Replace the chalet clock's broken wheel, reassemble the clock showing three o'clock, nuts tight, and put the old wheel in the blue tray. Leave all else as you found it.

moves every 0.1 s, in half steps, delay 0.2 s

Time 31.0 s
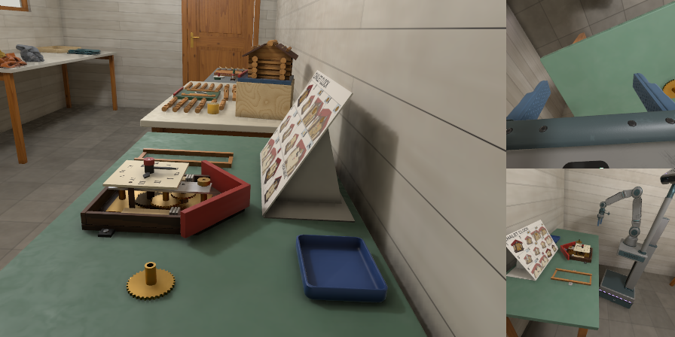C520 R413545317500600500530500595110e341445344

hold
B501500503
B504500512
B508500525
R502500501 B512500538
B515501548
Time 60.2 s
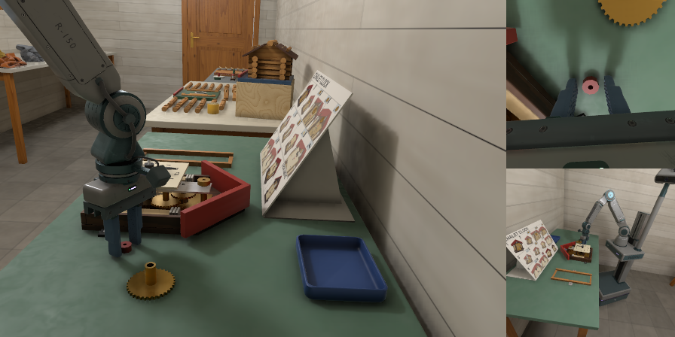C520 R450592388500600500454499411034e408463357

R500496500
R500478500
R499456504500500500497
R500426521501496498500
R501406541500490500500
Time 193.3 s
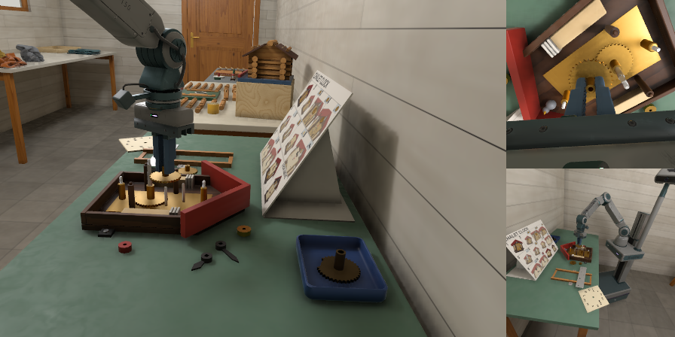C520 R460570425500600500414500551012e416470361

R501518498
hold
R500504500
hold
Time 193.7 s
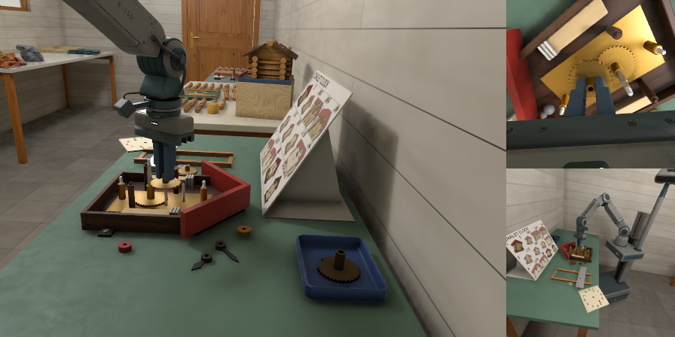C520 R460574425499600500414499551012e417471361

hold
R500510500
R500522500
R502530501
R501534498
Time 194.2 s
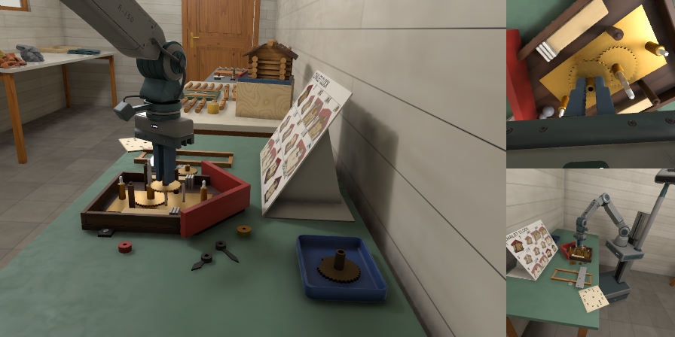C520 R460576425500600500414500551012e418472362

R501532498
R501526498
R501514498
hold
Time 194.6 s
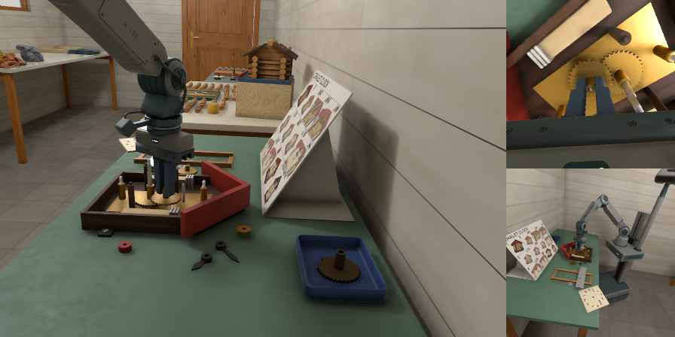C520 R460583425500600500414500551012e420475363

hold
R500500500
R500500500500500500518
hold
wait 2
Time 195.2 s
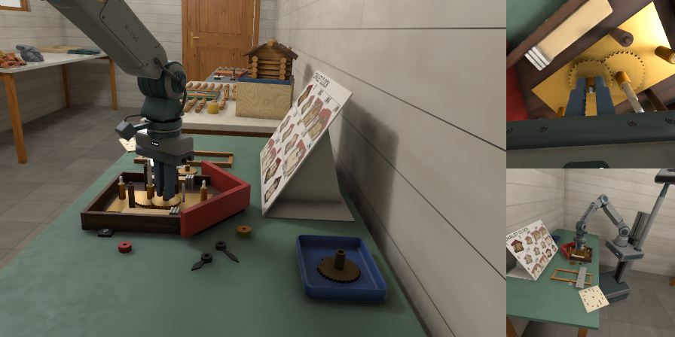C520 R460584425500600500414500551020e421475364

R500496500
R500482500
R500464500e489488491
R500450506e485482490
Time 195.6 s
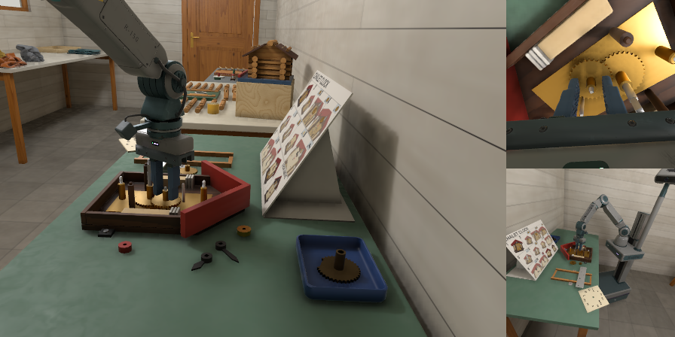C520 R460583424500600500414500551030e421475363

R501444514500498500500e484482500
R503452542500492500500e496494520
R505468576500488500500e513514543
R508486600500484500500e526530565
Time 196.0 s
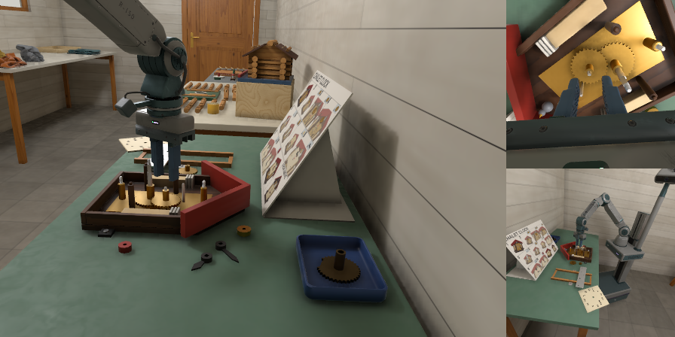C520 R460572427500600500413500550030e418471362

R509496611500482500500e528542578
R508504616500482500500e528550586
R508512616500482500500e526556589
R508526606500482500500e520560587
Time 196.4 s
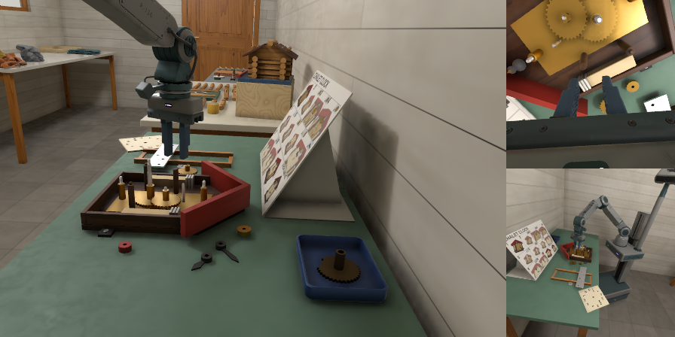C520 R462569449500600500408500539030e422477375

R507536592500486500500e514562578
R504538562501490498500e509548553
R502536531e506530527
R502520507
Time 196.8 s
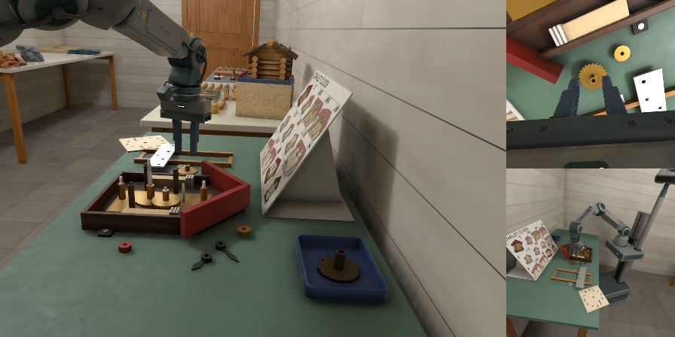C520 R463575471499600500404499528030e426490394

R502506501
hold
hold
R501514498
R501530498
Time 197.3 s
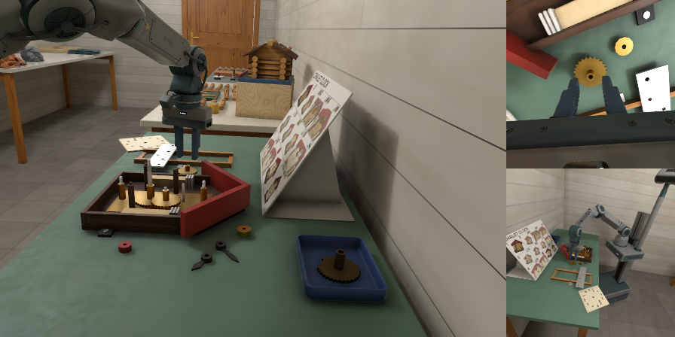C520 R463579473500600500404500527030e427494397

R500536500
R499532502
R498520499
hold
